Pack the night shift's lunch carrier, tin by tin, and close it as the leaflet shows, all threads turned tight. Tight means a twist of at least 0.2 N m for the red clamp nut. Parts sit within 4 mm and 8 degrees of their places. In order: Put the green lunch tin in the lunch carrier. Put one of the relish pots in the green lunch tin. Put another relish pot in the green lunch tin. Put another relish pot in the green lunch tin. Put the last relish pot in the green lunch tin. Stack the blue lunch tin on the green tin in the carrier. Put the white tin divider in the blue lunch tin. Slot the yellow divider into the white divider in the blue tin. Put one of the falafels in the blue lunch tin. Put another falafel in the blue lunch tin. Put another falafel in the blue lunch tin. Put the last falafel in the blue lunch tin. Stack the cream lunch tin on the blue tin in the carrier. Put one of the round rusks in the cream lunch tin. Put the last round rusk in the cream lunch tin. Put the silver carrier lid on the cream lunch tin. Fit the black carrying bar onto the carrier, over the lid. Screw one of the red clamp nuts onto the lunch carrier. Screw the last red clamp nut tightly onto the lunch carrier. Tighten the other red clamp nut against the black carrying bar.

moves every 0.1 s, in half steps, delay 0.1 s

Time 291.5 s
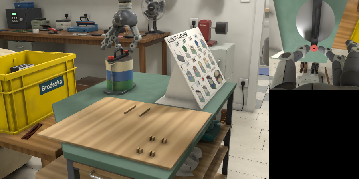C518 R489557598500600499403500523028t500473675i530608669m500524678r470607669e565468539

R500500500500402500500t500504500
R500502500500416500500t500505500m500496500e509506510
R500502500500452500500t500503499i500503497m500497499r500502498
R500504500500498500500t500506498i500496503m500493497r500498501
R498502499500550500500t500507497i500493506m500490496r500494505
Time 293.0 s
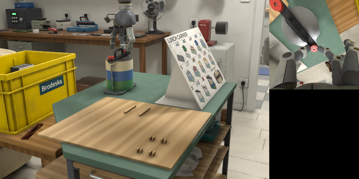C518 R489558599499600500473500596021t500477675i530600674m500520677r470606671e563466536

Rr500496502
Ri500497501r500497501
Rt500505499i500498501m500491497r500499500
R502498501500466500500t500502500i500499500m500496499r500502499
R500496500500426500500t500499500i500501499m500501500r500503499
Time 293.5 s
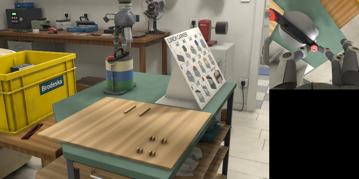C518 R489558599499600500468500595021t500476675i530595676m500520677r470603673e563466537

R500496500500404500500t500498500i500502499m500502500
R500498500500400500500t500497500m500503500
R500498500500400500500i500501500
R498500499500400500500
R499500497500402500500t500501500i500519489m500499500r500513491
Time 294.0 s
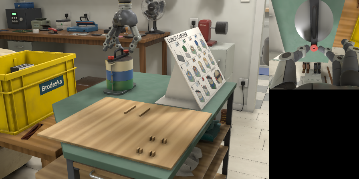C518 R489557598499600500404500530027t500473676i530597675m500524678r470605672e565467539

R501500498501404498500t500504500i500528481m500496500r500520485
R503500499501404498500i500525483
R501502498500418500500t500501500m500496500
R500504500500456500500t500502499i500504497m500497499
R499504502500504500500t500504498i500497502m500494497r500498501
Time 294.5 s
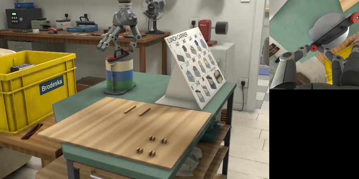C518 R489558598500600500410500456023t500475676i530625657m500521678r470624658e567468541

R499502502500554500500t500507497i500492507m500490496r500493506
R500500500500586500500t500507498i500492506m500491497r500490508e499498497
R500500500500596500500i500492506r500492506
R499500502500598500500i500492506r500494505
R500500500500598500500i500492505r500497502
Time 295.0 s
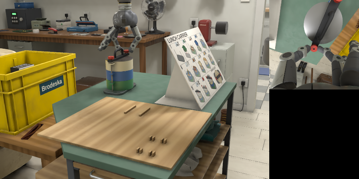C518 R489558598500600500404500528021t500476675i530614666m500520677r470609669e565468539

R502500501500600500500i500492505m500491497
R502500501500602500500i500492505r500498501
R502500501500602500500i500492505m500490497r500497502
R502500501500590500500t500505499i500494503m500492498
R502498501500522500500t500502499i500500499m500497499r500501500
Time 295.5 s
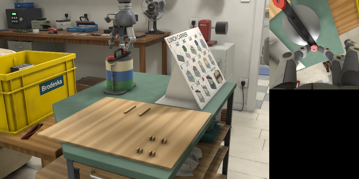C518 R489558599500600500466500594020t500477675i530602673m500520677r470607671e563467537

R500498500502444501500t500499500i500505497m500501500r500502499
R500498500500406500500t500498500m500502500
R500498500500398500500t500497500m500503500
R498500499500398500500t500497500
R501498498500400500500
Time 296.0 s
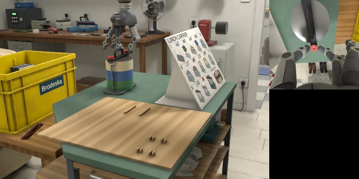C518 R489558599500600500410500544027t500474675i530607670m500524678r470608670e565467538

R501500498500402500500t500502500i500517487m500498500r500516487e511506517
R500500500500404500500t500504500m500496500
R500500500500404500500
R501500498500426500500t500499500i500506495m500500501
R501504498500464500500t500501500i500501499m500497499
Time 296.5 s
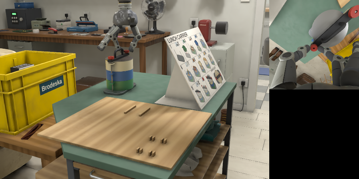C518 R489557598500600500409500460023t500475676i530624658m500522678r470620661e567468541

R499504502500514500500t500504498i500496504m500493497r500501499
R497502501500562500500t500508498i500493506m500488496r500496503
R498500499500590500500i500492506r500493506
R500500500500598500500i500492506r500493506
R502500501500598500500i500492506m500491497r500495504
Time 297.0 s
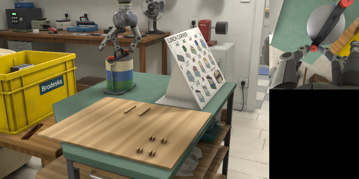C518 R489558598500600500401500514021t500476675i530616664m500520677r470613666e566468540

R502500501500598500500i500492505r500495503
R502500501500600500500i500492505
R502500501500602500500i500492505r500498501
R502500501500602500500i500492505m500489496r500495503
R502498501500582500500t500504499i500495503m500492498r500496502
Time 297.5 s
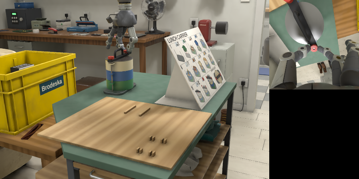C518 R489558599500600500455500589021t500477675i530604672m500520677r470607670e563467537

R500498500500506500500t500501500i500502499m500498500r500499500
R500496500500432500500t500499500i500505497m500501500r500503498e512502513
R500496500500402500500t500498500m500502500
R500498500500398500500t500496500i500503498m500503500
R499500497500400500500
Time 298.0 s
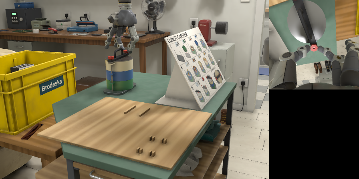C518 R489557599500600500418500557026t500474676i530607670m500523678r470608670e565467539

R501500498500402500500
R500500500500402500500t500505500i500517487m500495500r500517487
R500500500500402500500t500505500i500517487
R501500498500404500500
R500502500500434500500t500501500m500498499r500505496
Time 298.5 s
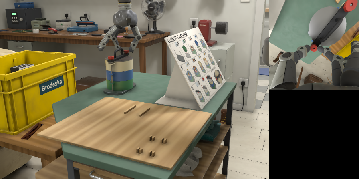C518 R489557598500600500406500467023t500475676i530623658m500521679r470623658e567467541

R500504500500474500500t500504498i500498502m500494497r500498502
R500504500501524498500t500506498i500494505m500489496r500493506
R500502500500570500500t500507497i500492506m500489496r500491508
R500502500500594500500t500507498i500492506m500489496r500491507
R500500500500598500500i500492506r500492506
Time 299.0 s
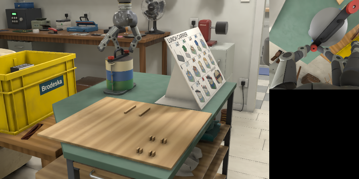C518 R489558598500600500400500499020t500476675i530616663m500520677r470616664e566468540

R500500500500598500500i500492505r500493505
R500500500499600502500i500492505r500497502
R502500501499600502500i500492505e498496499
R502500501500600500500i500493504r500501499
R502500501500602500500i500493504
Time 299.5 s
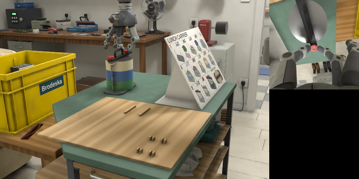C518 R489558599500600500441500581020t500477675i530605671m500520677r470606672e564467538

R500500500500570500500t500504499i500497501m500493498r500502499
R500498500500488500500t500501500i500503498m500499500r500502499
R500498500500422500500t500499500i500505497m500501500
R500498500500400500500t500497500m500503500
R500498500500398500500t500496500i500502499m500503500
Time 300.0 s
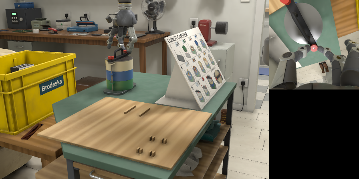C518 R489558599500600500428500569024t500475676i530606670m500522678r470606672e564467538

R498498499500400500500
R501500498500402500500
R501500498500404500500t500505500i500518487m500495500r500519485
R500500500500404500500t500505500m500495500
R500500500500408500500i500515489r500516487
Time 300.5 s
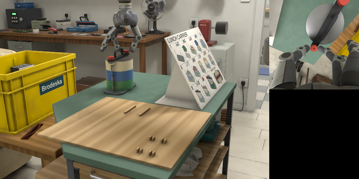C518 R489557598500600500402500482024t500475676i530619661m500522678r470618663e566468540

R501502498501440498500t500501499m500498499
R500504500500484500500t500504499i500499501m500494498r500499501
R498504499500534500500t500506498i500495505m500490496r500493506
R500502500500576500500i500492506m500491497e498502499
R500502500500596500500t500506498i500492506m500491497r500492506
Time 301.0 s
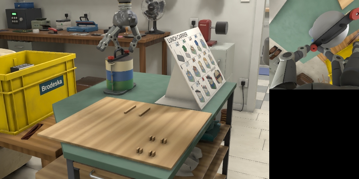C518 R489558598500600500401500484021t500476676i530620661m500520677r470619662e566468540

R501502503500598500500t500507498i500492506m500491497r500492506
R500502500500598500500i500492505m500490497r500492506
R500502500500598500500t500506498i500492505r500492505
R502502501500600500500i500492505r500492505
R502502501500602500500i500492505r500493504
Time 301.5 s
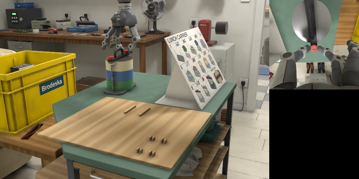C518 R489558598500600500430500571020t500476675i530608669m500520678r470607670e564468538

R502500501500602500500i500492504r500492504
R502500501499578502500i500492504r500493504
R502502501500536500500i500493504r500494503
Rr500494503
Ri500496503r500496501
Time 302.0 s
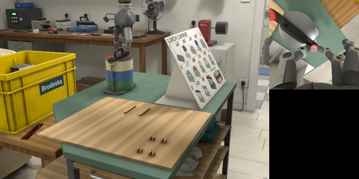C518 R489558599500600500478500598020t500476675i530597675m500520678r470598675e562467536

hold
R500500500500474500500t500503499i500499500m500495498r500501500
R500498500500434500500t500499500i500502499m500499500r500503499
R500498500500406500500t500498500m500501500
R501498498500398500500t500497500i500502499m500503500
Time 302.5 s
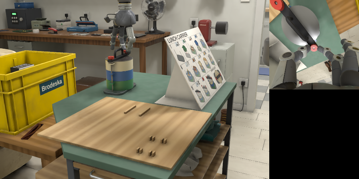C518 R489558599500600500439500580023t500475675i530597675m500521678r470598675e563467537

R501500498500398500500t500497500m500504500
R500498500500398500500
R498498499500400500500t500500501i500508496m500499500r500507496e512504515
R500500500500402500500t500504500i500527482m500495500r500527482
R502502501500402500500i500526482
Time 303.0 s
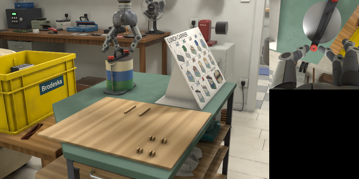C518 R489557598500600500400500495026t500473676i530606671m500523678r470606671e566468540

R501502498500414500500t500505500m500495500
R499502497500452500500t500501500i500507494m500497499
R498502499500500500500t500503499i500499501m500494498r500499500
R500502500500550500500t500506498i500494505m500490496r500494505
R500502500500584500500t500507497i500493506m500489496r500490508
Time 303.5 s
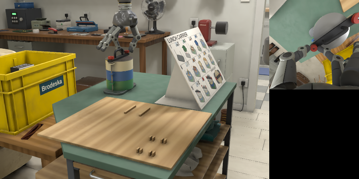C518 R489558598500600500404500472021t500476676i530622659m500520678r470620661e567468541

R499500502500596500500t500508497i500492506m500489496r500492506
R499500502500596500500i500492506r500494504
R500500500500598500500t500507498i500492506r500498502
R502500501500600500500i500492505
R502500501500600500500i500492505r500502499
